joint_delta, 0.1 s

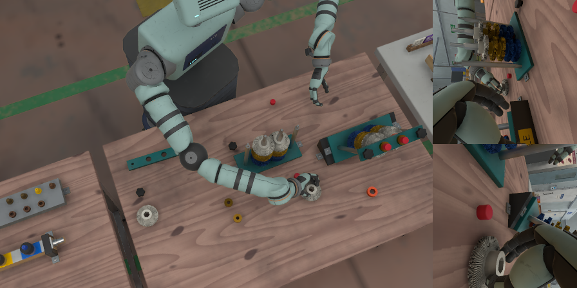R joints 79 30 -49 48 121 -62 -87, 713 -45 27, 55 21 -81, -28 96 6, 31, tips 14 23 104, 17 66 105, 3 67 105. L joints 56 88 -45 129 77 -41 -9, 517 214 112, 58 8 -81, -22 97 -6, 51, tips 13 -8 105, 18 -72 105, 3 -71 105. Torso joints 153. Base. Camera 832 -582 1525, -29 26 -92, 69 72 -1

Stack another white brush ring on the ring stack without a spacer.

R516540461567488537566485t501510497i500491499m500500500 L500501500501500500501501t500499500i500500500m500499500 B500500500
